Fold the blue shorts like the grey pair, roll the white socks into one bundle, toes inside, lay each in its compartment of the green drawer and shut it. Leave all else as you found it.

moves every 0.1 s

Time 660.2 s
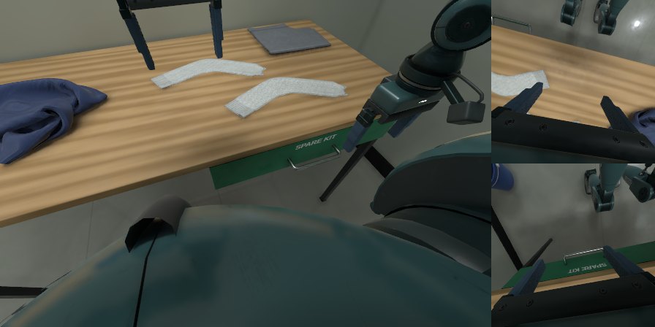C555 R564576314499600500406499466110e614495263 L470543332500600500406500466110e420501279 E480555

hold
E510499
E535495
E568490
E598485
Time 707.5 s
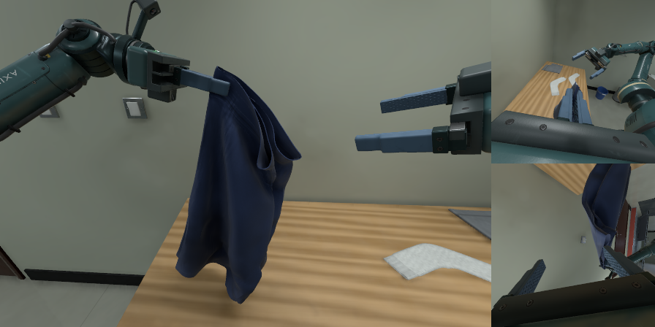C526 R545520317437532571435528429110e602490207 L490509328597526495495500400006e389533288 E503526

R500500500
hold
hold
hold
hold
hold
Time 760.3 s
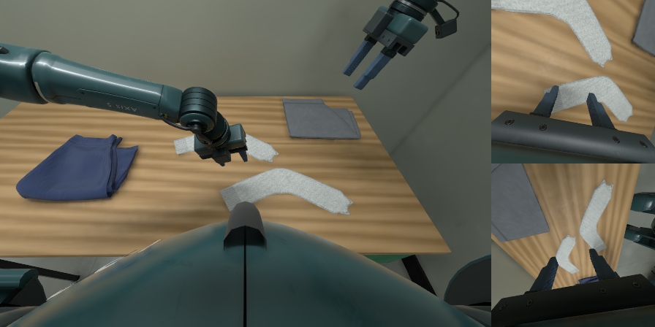C551 R562558354465594497499496400060e601502283 L489602327523594524597475504054e407525301 E500552

L500511489491489505500
L500510489491489505500
L499510490492490505497
L500509491493490505500
L500508492493491504500
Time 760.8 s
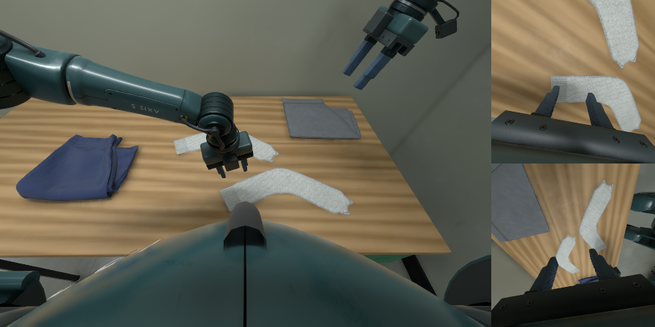C551 R562558354465594497499496400060e601502283 L489608321509599512595488529051e414527305 E500552

L500508492494492504500
L500508492494492504500
L500506493495493503500
L500505494495494503500
L500505495496495503500
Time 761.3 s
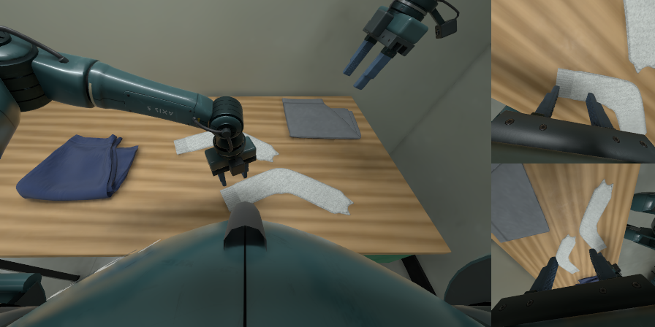C551 R562558354465594497499496400060e601502283 L488611317501600502591498542051e419529306 E500552

L500504496497496502500
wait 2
L500500500
hold
L500502500
L500509499e504502501
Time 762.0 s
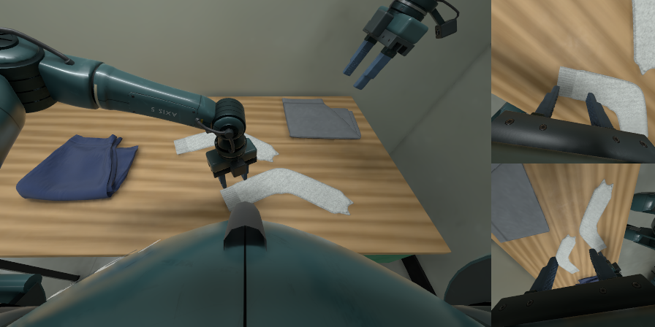C551 R562558354465594497499496400060e601502283 L488613316500600500590500544051e420530307 E500552

L500517498500499500500
L500524498
L500527497500499500500
L500525497
L501520499500499500500
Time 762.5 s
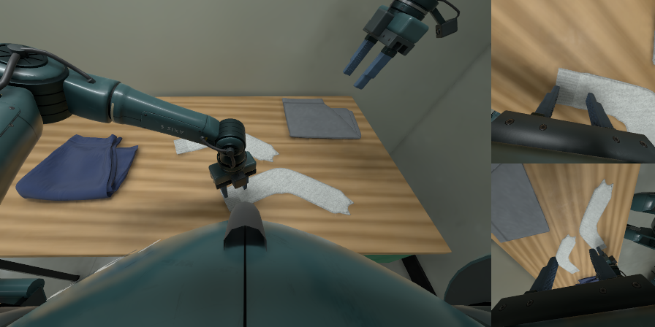C551 R562557354465594497499496400060e601502283 L488624315500600500589500545051e422536308 E500552

L501514500
L500509499
L500505500
L500504500
L500503500
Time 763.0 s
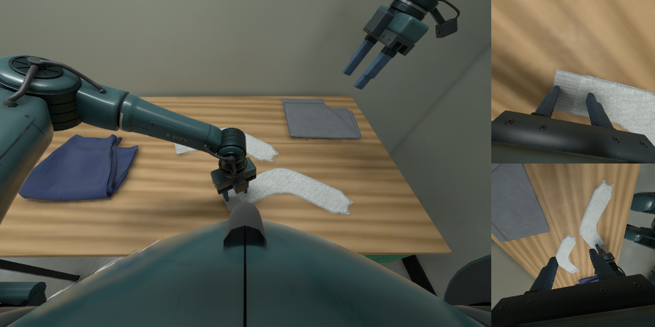C551 R562557354465594497499496400060e601502283 L489629315500600500589500546051e424539308 E500552

L500503500500500500497
L500502500500500500509
hold
hold
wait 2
L499502500500500500495
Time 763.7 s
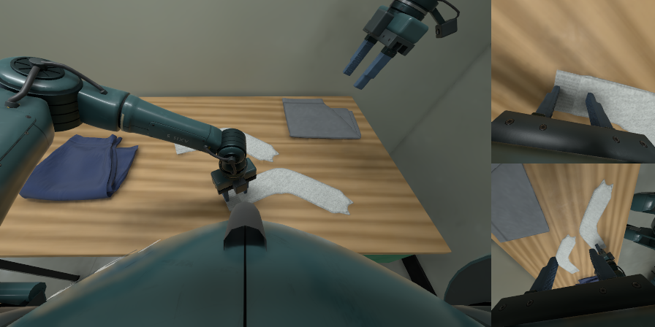C551 R562558354465594497499496400060e600502283 L489629315500600500589500546050e424539308 E500552

hold
hold
hold
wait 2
L500502500500500500495
hold
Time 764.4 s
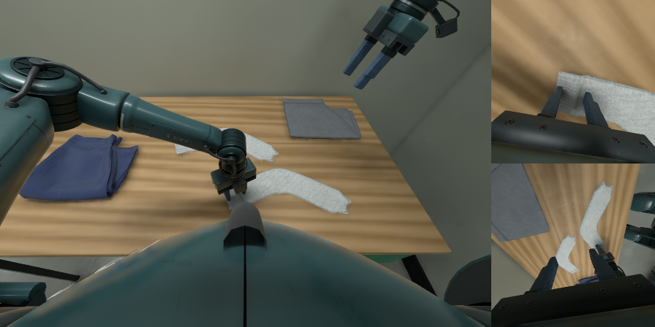C551 R562557354465594497499496400060e601502283 L489629315500600500589500546041e424539308 E500552

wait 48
L500502500500500500494
hold
hold
hold
L499502500500500500495
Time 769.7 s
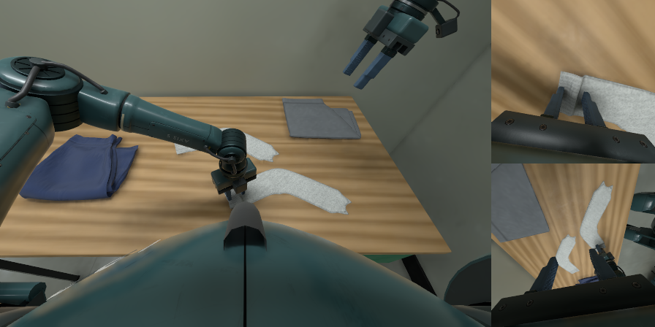C551 R562557354465594497499496400060e600502283 L489629315500600500589500546035e424539308 E500552

hold
hold
hold
L500502500500500500495
hold
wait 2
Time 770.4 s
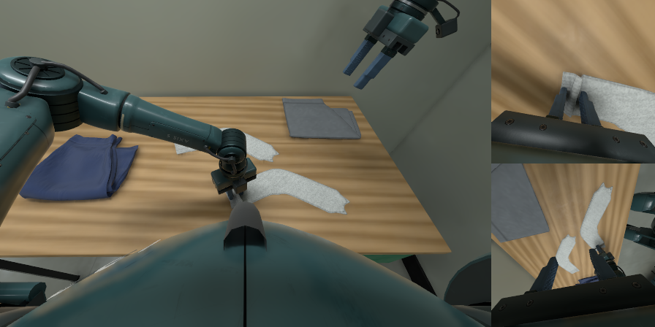C551 R562557354465594497499496400060e601502283 L489629315500600500589500546025e424539308 E500552

L500502499500500500495
hold
hold
hold
L499502499499501500495
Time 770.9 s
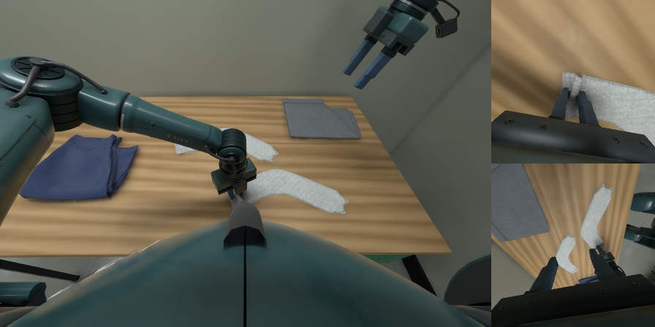C551 R562557354465594497499496400060e601502283 L489629315500600500589500546016e424539308 E500552

hold
L500502500500500500500
hold
L500502500500500500495
hold
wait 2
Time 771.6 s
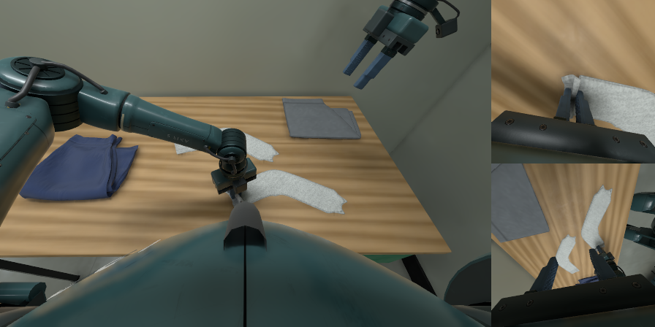C551 R562557354465594497499496400060e601502283 L489629315500600500589500545011e424539308 E500552

L499502500500500500497
hold
hold
hold
L500502500500500500495
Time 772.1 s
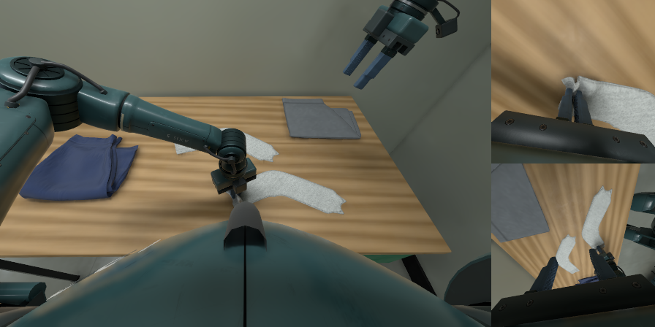C551 R562557354465594497499496400060e600502283 L489629315500600500589500545006e424539308 E500552

hold
hold
hold
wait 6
L500495501
L502487502
